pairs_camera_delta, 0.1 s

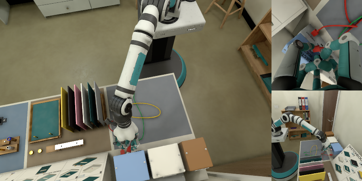R -33 259 787, 9 81 57, 99 -13 2, 28, tips 0 -24 146, 26 -8 108, 13 17 147, -12 16 147, 20 7 93. Base. Camera 927, -4 -40 -91

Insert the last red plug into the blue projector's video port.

grip=+2 thumb thumb_x=+0 thumb_y=-2 thumb_z=+1 index index_x=+0 index_y=+0 index_z=+0 middle middle_x=+2 middle_y=+2 middle_z=-1 ring ring_x=-1 ring_y=+2 ring_z=+0 little little_x=+0 little_y=+0 little_z=+0
